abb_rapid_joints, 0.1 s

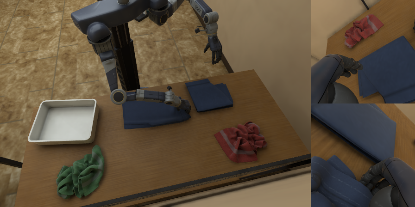R joints 18 54 -86 64 66 -42 -16, 533 37 17, 0 0 -100, 50 87 0, 34, tips 14 20 124, 21 69 126, 4 70 125, -12 68 122, -28 70 109. L joints 89 98 -91 107 99 -50 -3, 448 346 263, 0 0 -100, -94 34 0, 96, tips 15 12 123, 21 -106 124, 4 -106 125, -13 -107 122, -28 -104 102. Torso joints 631. Base. Camera 844 -479 1079, -39 33 -86, 66 75 -1
T_ROB_R: MoveAbsJ [17.9,54.1,-85.9,64.3,65.5,-42.3,-16.5], vmax, fine, tool0;
T_ROB_R: g_MoveTo 34.5;
T_ROB_R: Set_thumb [14.4,20.1,123.9];
T_ROB_R: Set_index [20.8,69.5,125.7];
T_ROB_R: Set_middle [4.4,69.7,125.3];
T_ROB_R: Set_ring [-12.3,68.2,122.0];
T_ROB_R: Set_little [-27.8,70.3,109.1];
T_ROB_L: MoveAbsJ [88.8,97.8,-91.4,106.7,99.0,-49.5,-3.1], vmax, fine, tool0;
T_ROB_L: g_MoveTo 96.0;
T_ROB_L: Set_thumb [14.9,12.2,122.9];
T_ROB_L: Set_index [21.2,-106.0,124.0];
T_ROB_L: Set_middle [3.7,-106.3,125.0];
T_ROB_L: Set_ring [-12.8,-106.8,121.6];
T_ROB_L: Set_little [-28.2,-104.2,102.3];
Set_torso [630.5];
Set_base [0.0,0.0,0.0];

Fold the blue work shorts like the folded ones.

T_ROB_R: MoveAbsJ [18.8,53.4,-86.2,64.5,65.6,-42.0,-17.3], vmax, fine, tool0;
T_ROB_R: g_MoveTo 26.0;
T_ROB_R: Set_thumb [15.4,24.1,124.9];
T_ROB_R: Set_index [20.8,63.5,125.8];
T_ROB_R: Set_middle [4.4,64.7,125.3];
T_ROB_R: Set_ring [-12.3,62.2,122.0];
T_ROB_R: Set_little [-27.8,65.3,109.1];
T_ROB_L: MoveAbsJ [88.7,97.8,-91.4,106.6,99.1,-49.5,-3.0], vmax, fine, tool0;
T_ROB_L: g_MoveTo 95.7;
T_ROB_L: Set_thumb [15.0,12.3,122.9];
T_ROB_L: Set_index [21.1,-105.4,123.8];
T_ROB_L: Set_middle [3.8,-106.4,124.6];
T_ROB_L: Set_little [-28.5,-104.6,102.4];
Set_base [-0.2,0.2,0.0];
